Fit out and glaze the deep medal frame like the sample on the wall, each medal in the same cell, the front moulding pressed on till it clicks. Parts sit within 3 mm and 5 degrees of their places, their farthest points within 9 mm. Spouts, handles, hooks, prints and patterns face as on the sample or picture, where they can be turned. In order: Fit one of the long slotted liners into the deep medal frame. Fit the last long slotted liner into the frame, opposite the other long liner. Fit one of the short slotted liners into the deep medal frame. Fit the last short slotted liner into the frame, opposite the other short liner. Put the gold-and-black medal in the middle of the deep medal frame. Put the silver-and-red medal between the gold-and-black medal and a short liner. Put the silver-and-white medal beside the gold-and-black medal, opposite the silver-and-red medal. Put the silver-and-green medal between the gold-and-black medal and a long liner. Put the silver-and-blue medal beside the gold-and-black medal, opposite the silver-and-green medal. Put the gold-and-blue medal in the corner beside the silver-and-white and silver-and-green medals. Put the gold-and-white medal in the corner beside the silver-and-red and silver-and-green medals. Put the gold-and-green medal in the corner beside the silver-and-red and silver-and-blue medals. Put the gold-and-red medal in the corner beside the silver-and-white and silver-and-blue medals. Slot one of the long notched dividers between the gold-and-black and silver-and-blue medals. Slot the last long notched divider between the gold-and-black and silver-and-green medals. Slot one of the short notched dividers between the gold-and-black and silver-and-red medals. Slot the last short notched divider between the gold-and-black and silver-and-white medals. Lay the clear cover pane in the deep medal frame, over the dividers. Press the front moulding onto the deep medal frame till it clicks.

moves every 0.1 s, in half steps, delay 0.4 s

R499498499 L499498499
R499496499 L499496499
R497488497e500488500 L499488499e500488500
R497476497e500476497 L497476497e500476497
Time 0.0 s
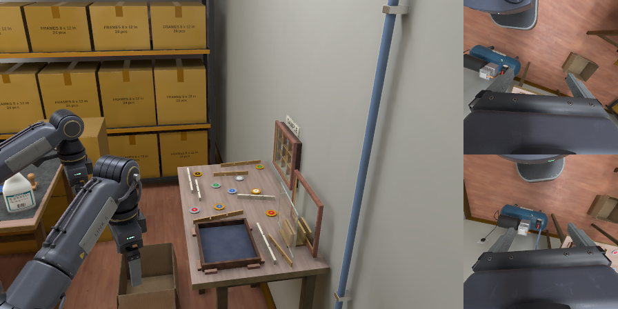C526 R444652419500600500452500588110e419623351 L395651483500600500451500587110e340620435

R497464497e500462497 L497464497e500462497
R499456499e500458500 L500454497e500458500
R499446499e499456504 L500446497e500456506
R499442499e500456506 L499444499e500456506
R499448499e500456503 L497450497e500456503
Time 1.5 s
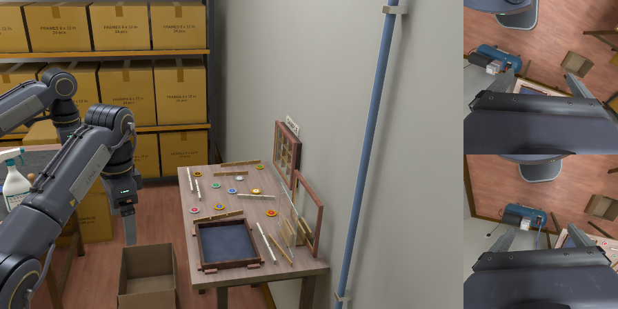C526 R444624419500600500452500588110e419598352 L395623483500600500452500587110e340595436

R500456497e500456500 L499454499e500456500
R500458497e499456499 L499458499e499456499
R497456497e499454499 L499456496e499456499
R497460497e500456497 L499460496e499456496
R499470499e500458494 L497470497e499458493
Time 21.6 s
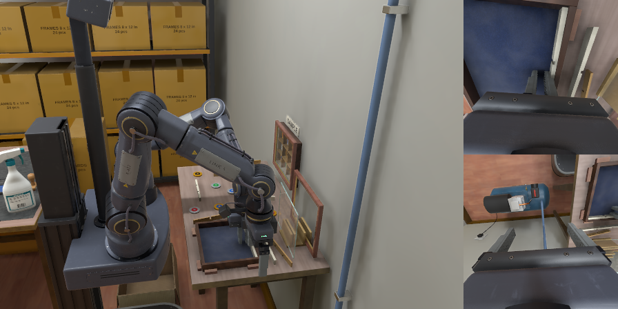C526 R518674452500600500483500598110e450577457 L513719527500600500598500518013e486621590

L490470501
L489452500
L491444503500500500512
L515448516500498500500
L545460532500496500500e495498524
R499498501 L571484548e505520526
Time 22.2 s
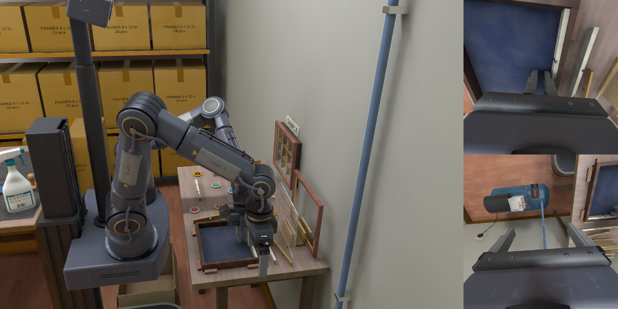C526 R518674452500600500483500598110e450577457 L512717527500600500598500518013e485619590

L580502553500498500500e511530520
L566520545500496500500e513532513
L543530530e514532506
L521534516
L507528507
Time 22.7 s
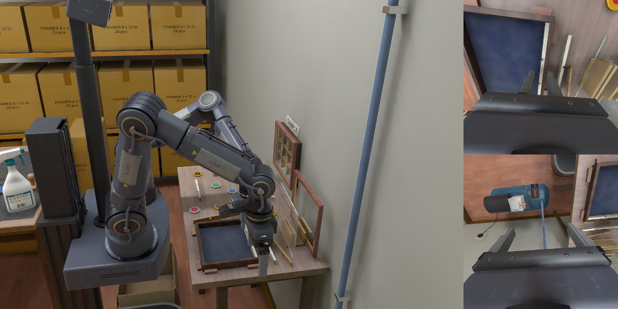C526 R518674452500600500483500598110e450577457 L519706533500600500598500519025e483616595

L499518501
hold
hold
hold
L497510506
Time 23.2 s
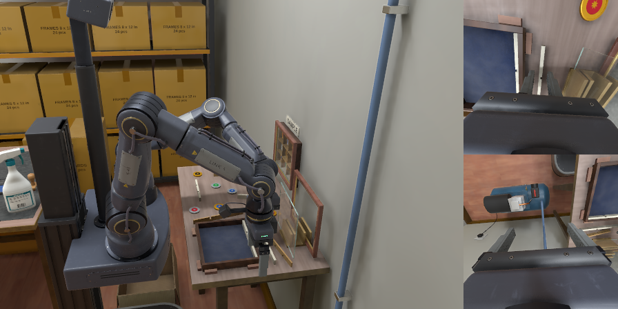C526 R518674452500600500483500598110e449577457 L530713540500600500598500521025e486623596

L497522508501498499500
L496530507
L497526503500500500500
L499516501
hold
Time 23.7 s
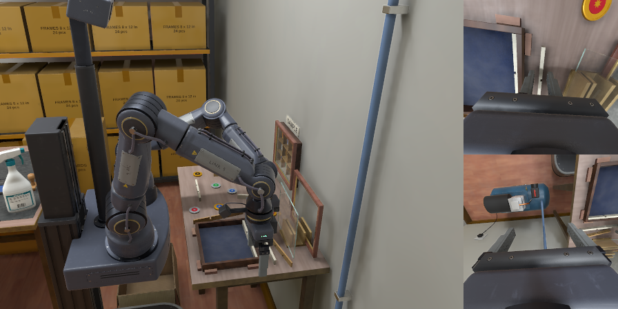C526 R518674452500600500483500598110e449577457 L530716540500600500598500521025e486624596

hold
L497498500500500500475
hold
hold
hold
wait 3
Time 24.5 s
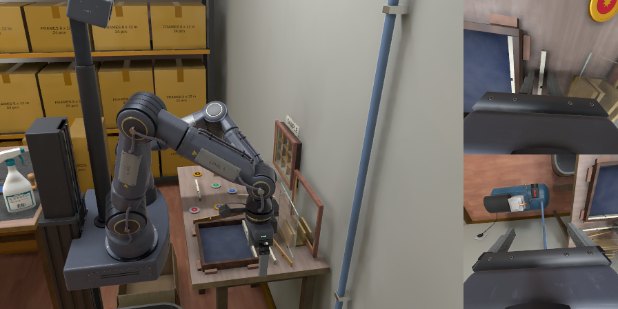C526 R518674452500600500483500598110e449577457 L529720540500600500598500522025e487626596

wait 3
L499484501
L499468501
L499448501
L492438500
L463444497e480464517
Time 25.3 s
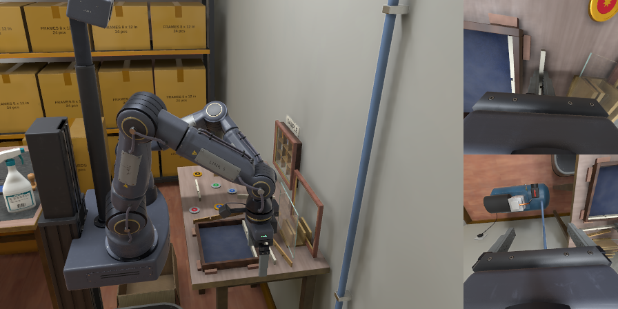C526 R518674452500600500483500598110e449577457 L529720540500600500598500522006e487626596

L429458493499502499500
L395476490
L376492487499502501500
L366502485499504501500e473462510
L367504487
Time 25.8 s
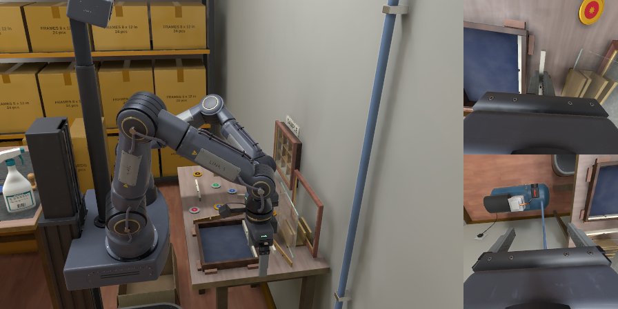C526 R518674452500600500483500598110e449577457 L527709540500600500598500522006e483619598

L373504487499502501500
L388504488499502501500
L415510490
L448518495499502501500
L473524498
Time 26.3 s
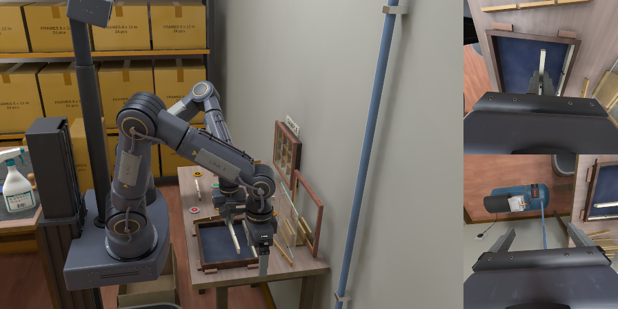C526 R518674452500600500483500598110e450577457 L497706536501600499598499519006e476607600

L489524500
L494514500
hold
hold
hold
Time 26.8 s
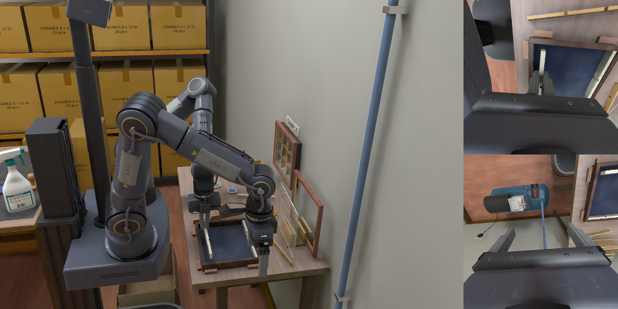C526 R518674452500600500483500598110e450577457 L478710534500600498598500518006e474603596

hold
hold
L499500501
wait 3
L499500501
L501504501
L503508503499500499500
L501508504
L499506504
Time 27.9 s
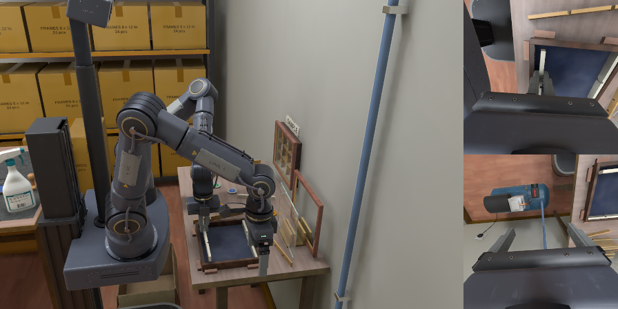C526 R518674452500600500483500598110e450577457 L478712534500600498598500518006e475604595

L497506503
L497508503e508510503
L497508503
L499510501503500500500
L499512501
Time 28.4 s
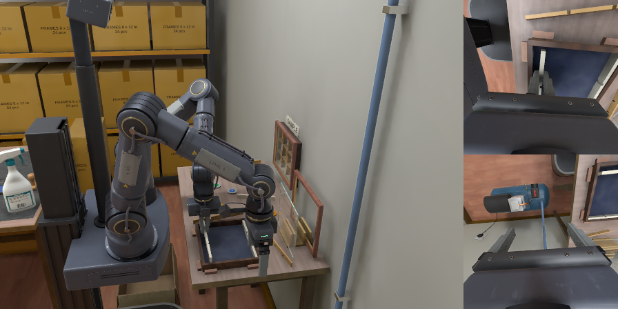C526 R518674452500600500483500598110e450577457 L479714534501600498598500518006e475604595

L499514501507500502500
L499514501507500502500
L499512501
L499512501
L497510503
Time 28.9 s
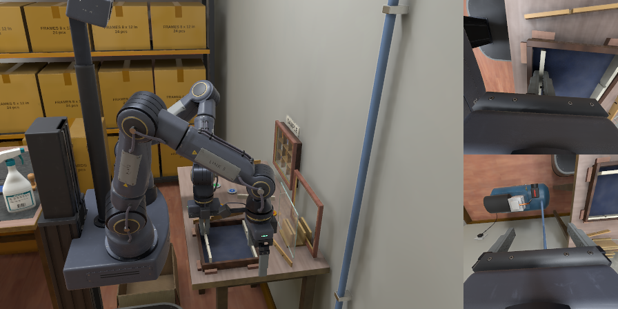C526 R518674452500600500483500598110e450577457 L478716534501600497598500518007e476606596

L499498501503500500500
hold
hold
hold
hold
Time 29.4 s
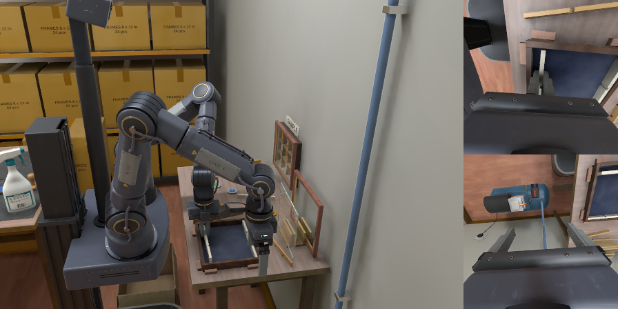C526 R518674452500600500482500598110e450577457 L479717534501600498598500518006e478607594

hold
L497490500503500500500
L497482500
L499476499499500499500
L499476499
L497484500497500500500
L497494500
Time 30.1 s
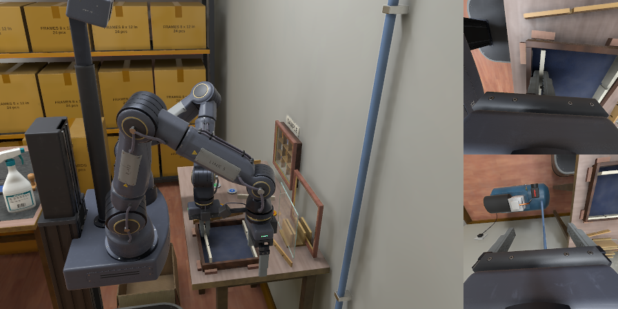C526 R518674452500600500483500598110e450577457 L479717534500600499598500518006e477607594

hold
hold
hold
L499502501
L499506504
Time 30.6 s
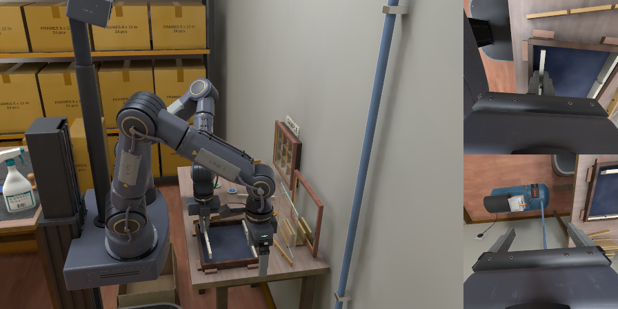C526 R518674452500600500483500598110e450577457 L478713534501600498598500518006e475604595

L497506506
L497506506
L499506504
L497506503
L499508501
L497510500
L500510500503500500500
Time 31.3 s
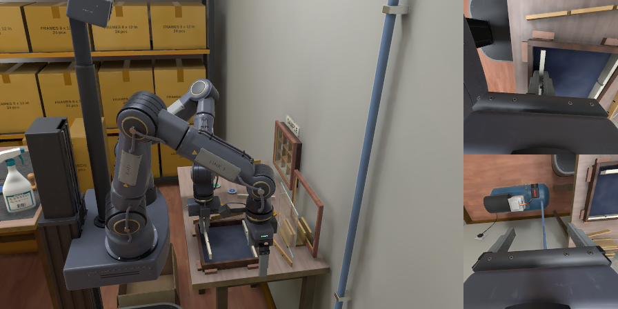C526 R518674452500600500483500598110e450577457 L478714534501600498598500518006e476605595

L499508499
L499508499
L497510500
L497512503503500500500
L499498501500500500500
